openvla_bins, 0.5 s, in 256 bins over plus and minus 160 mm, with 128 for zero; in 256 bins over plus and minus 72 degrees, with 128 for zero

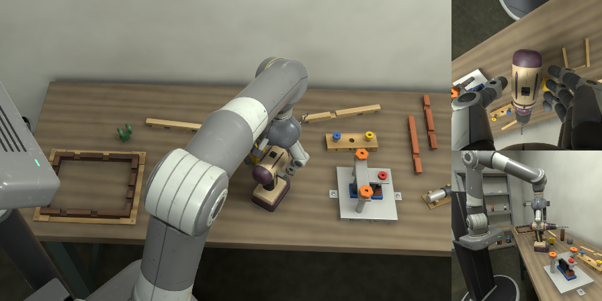R 111 19 1331, 0 57 82, -84 -44 31, 76, tips 0 -51 176, 30 49 178, 0 49 178, -30 49 178. Base. Camera 1282, -1 -57 -82

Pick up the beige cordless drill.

129 107 89 126 122 148 128 128 128 128 128 128 128 128 128 128 128 128 128 128 128 128
